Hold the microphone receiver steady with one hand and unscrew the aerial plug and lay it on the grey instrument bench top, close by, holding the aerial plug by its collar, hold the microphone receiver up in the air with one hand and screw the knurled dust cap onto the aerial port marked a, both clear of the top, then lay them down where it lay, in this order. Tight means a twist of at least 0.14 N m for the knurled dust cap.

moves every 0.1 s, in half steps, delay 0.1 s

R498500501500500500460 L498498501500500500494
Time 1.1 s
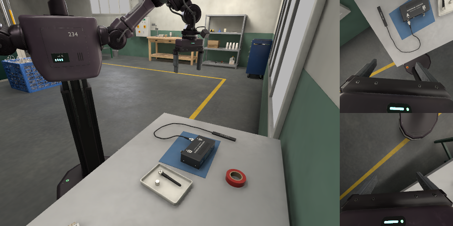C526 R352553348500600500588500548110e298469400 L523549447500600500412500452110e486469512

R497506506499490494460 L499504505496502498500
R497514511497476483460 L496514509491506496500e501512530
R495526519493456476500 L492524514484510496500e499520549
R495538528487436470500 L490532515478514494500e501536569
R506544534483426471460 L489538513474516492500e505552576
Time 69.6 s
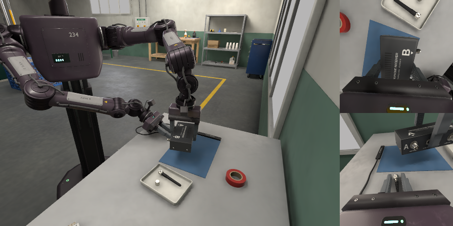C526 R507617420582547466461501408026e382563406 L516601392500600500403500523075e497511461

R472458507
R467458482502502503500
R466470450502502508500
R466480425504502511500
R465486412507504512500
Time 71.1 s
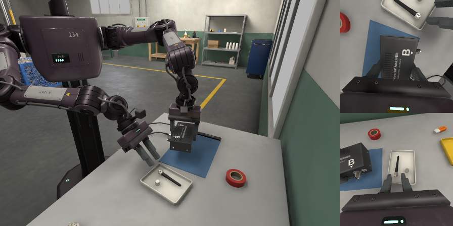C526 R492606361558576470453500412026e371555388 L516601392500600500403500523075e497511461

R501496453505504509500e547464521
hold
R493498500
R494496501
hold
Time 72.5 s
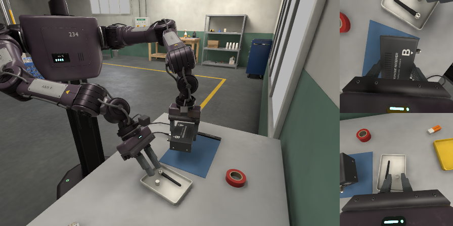C526 R492605352553580471451500413026e380548391 L516601392500600500403500523075e497511461

R506536494503500505500
R505536497
R500528500499500503500
R496522500
R492518502
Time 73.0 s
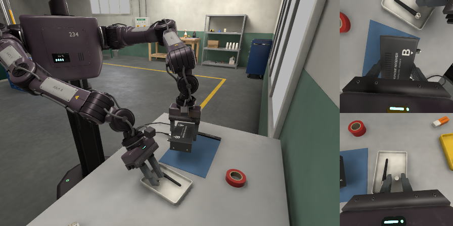C526 R495614351550582472452500413026e387545397 L517601392500600500403500523075e497511461

hold
R493500504
hold
R493496504500500500474
hold
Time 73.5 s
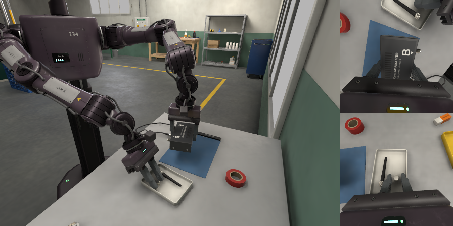C526 R495617351550582472451500413026e389545399 L516601392500600500403500523075e497511461

hold
hold
hold
hold
hold
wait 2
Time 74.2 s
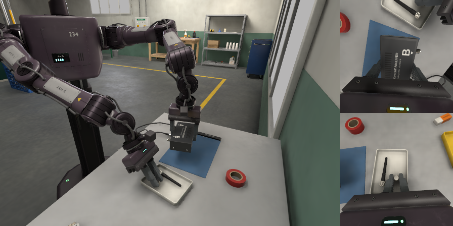C526 R495617351550582472452500413014e389544399 L516601392500600500403500523075e497511461

hold
hold
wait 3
R489496504
hold
hold
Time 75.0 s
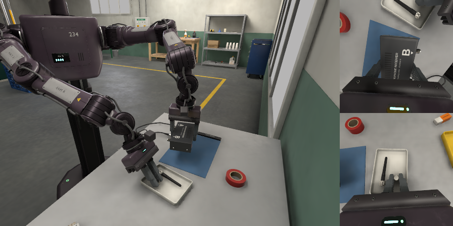C526 R494617351550582472452500413014e388545398 L516601392500600500403500523075e497511461

R491496505
hold
R491492505 L497494502500498500500
R489474504 L493486500500490500500
R486454508501500497500 L488476495500482500500e490492483
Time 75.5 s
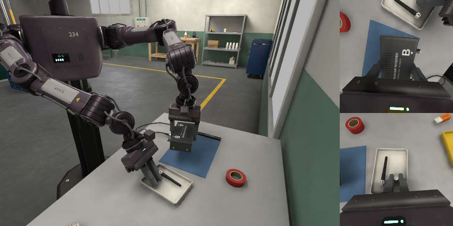C526 R494616351550582472451499413014e387546398 L516601392499600500402499521075e497511461

R484448516504504491500 L486472492502480499500e486486480
R487456526509510483500 L487472494502480499500e486488480
R490468538512524470500 L488472495502480499500e486488480
R493474548515536459500 L490472494502478499500e484482481
R493480552516546452500 L488474495500478500500e487488482
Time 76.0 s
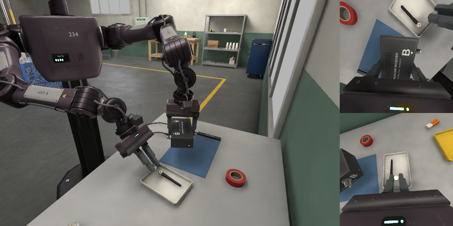C526 R491605358560574470441515420014e374554390 L514595390500600502400500502075e495507459

R493480552514554448500 L488476495500480500500e488494484
R491480552511554447500 L492484498
R490480550508552447500 L496492500500496500500
R490480550504548447500
R489478553501540446500
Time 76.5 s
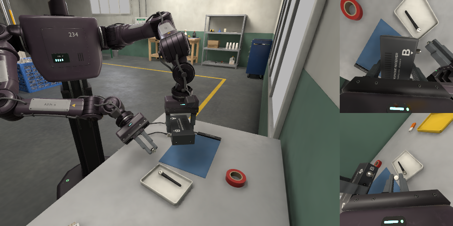C526 R490599372569546445429556457014e361569393 L512591388499600502401500489075e494504458

R489478553499528447500
R489476553499516447500
R490476554499504447500
R489476557502494448500
R491476561505486449500
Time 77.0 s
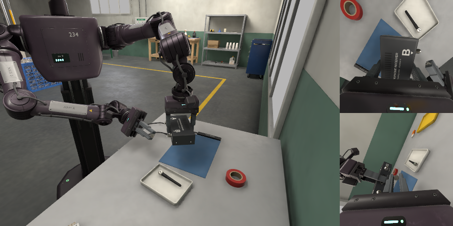C526 R487594387574512434459586470014e367571399 L512591388499600502401500490075e494504457

R493476560508480449500
R501480553508478458500
R510486541508478470500
R522492526506480483500
R529496513501486495500
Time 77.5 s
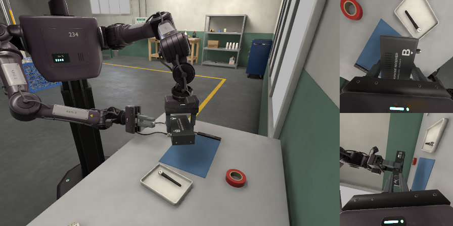C526 R488589400585487449499597474014e366575404 L512591388499600502401500490075e494504457

R517496506
R503498501500498500500
hold
hold
R497498502
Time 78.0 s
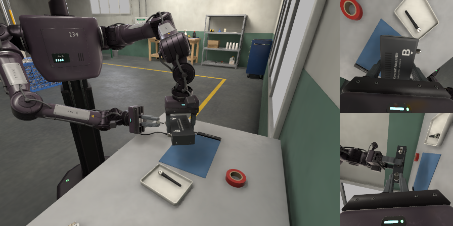C526 R492589401587486453502597474014e367574404 L512591388499600502401500490075e494505457

hold
hold
hold
R498498501
R502498499
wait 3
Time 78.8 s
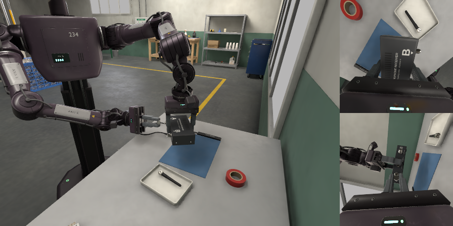C526 R493589401587486453502597474014e368574405 L513591388499600502401500490075e494504457

hold
Re513484490
Re522470482
Re525468483
R498498501e523470484
R502496496e519478489
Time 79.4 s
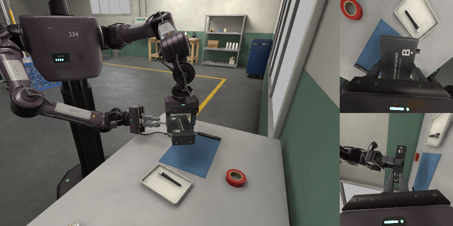C526 R493590401587486453502597474014e371569402 L513591388499600502401500490075e494504457

R507494489e511488496
R511492487
R511494487
R508494491
R503496498
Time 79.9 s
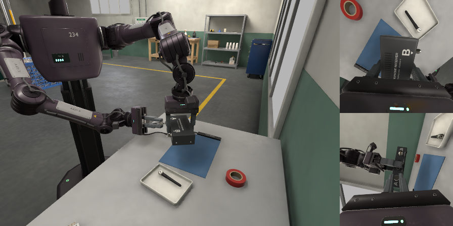C526 R496589397587486453502597474014e375566400 L512591388499600502401500490075e494504457

R504498502
R504498502
R504496502
R505498501
R503500501517500502500
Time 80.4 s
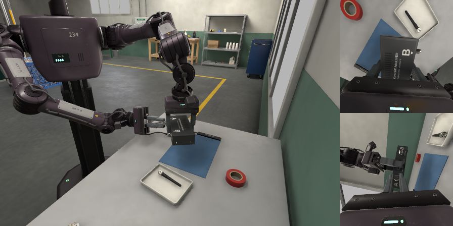C526 R498588398587486453502597474014e376566401 L513591388499600502401500490075e494505457

R500500500540500505500
R500502500565500508500
R500504500588500509500
R498502501598500510500
R499500503598500510500e459540517
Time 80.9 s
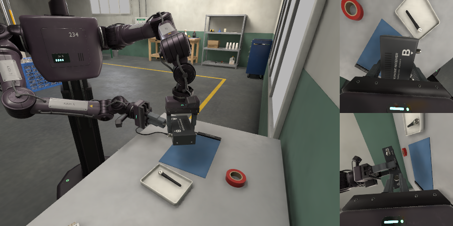C526 R499589398587519454496595531014e369568398 L513592389500600502400500490075e494505457

R499500503595500508500
R501500502592500507500
R501500502592502507500e528528572
R499500503595502508500e548502551
R499500503596502509500e554472510
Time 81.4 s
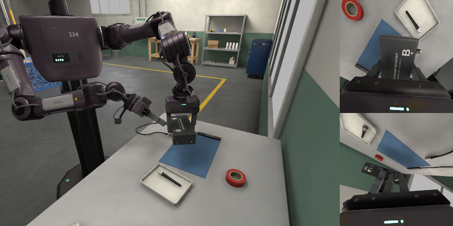C526 R499590398583555490489534594014e364579410 L513591388500600502401500490075e494504457

R499500503600502509500e553448472
R499498505603502510500e549436453
R497496506598502510500e545436458
R498494508591502510500e546430459
R499492505571502507500
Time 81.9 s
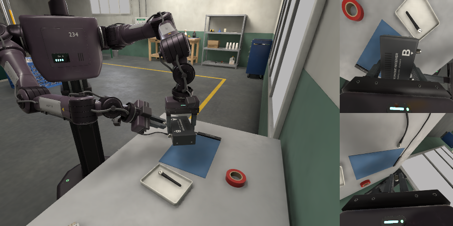C526 R498590399578547541491444582014e377568405 L513592388500600501401501490075e494504458

R498494504542502505500
R498494504525500504500
R498496504520500502500
R498496504520502502500
R501496509520502502500e527442487
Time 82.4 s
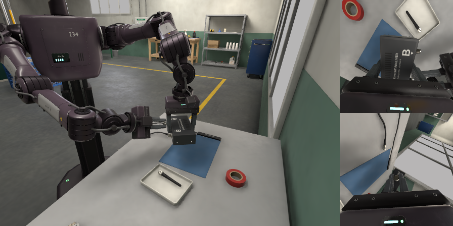C526 R498590399576533556493418557014e383556400 L513591388500600502401500490075e494504458

R500494507520502502500e530430485
R498494504521502504500
R496494500520502502500
R496492500520502502500e503492498
R495494503527502503500e497506499
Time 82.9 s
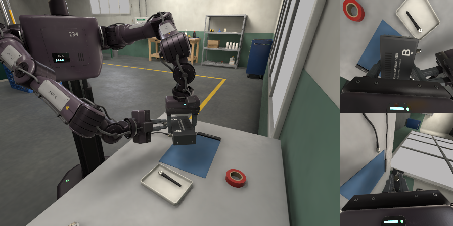C526 R499590399576522561496408539014e389544398 L514592388501600501400501490075e494504458

R496494505542502505500 L489494504
R496494505555502507500
R497494506547500505500
R497494506524500502500
hold
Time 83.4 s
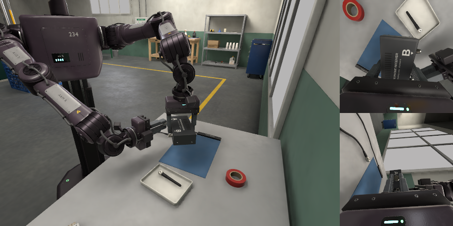C526 R499589400575500566500400500014e389547401 L513591388501600501401501490075e494504458

hold
hold
R495496503500502500510
R496496505500502500508
hold
R496496505498500501500
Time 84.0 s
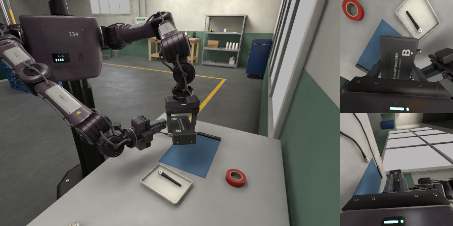C526 R499589400575499566500400499014e389548401 L513591388500600502401501490075e494504458

hold
hold
R493496504490504499500e482508481
R493498504470508496500e450522453
R492498502454510492500e433534449
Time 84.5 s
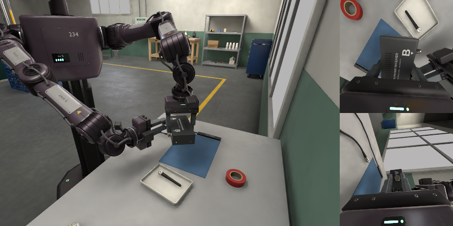C526 R499589400576502565500400503022e388548400 L513591389499600502401500490075e494504458

R489494502448508491500e439534466
R492496502444510491500e452538484
R497498502427512487500e448546498
R497498499410514481500
R496498498400514475500
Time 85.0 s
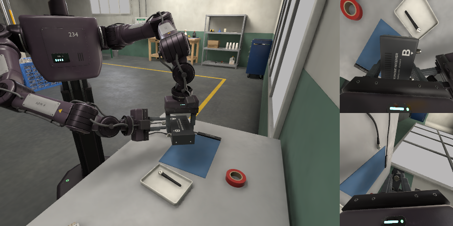C526 R499590400583526549494416554022e370561391 L512591388499600502401500490075e494504458

R497496499392512470500
R497496499390508467500
R497498499392504466500
R497498499392498466500
R498496501390494467500e498488489
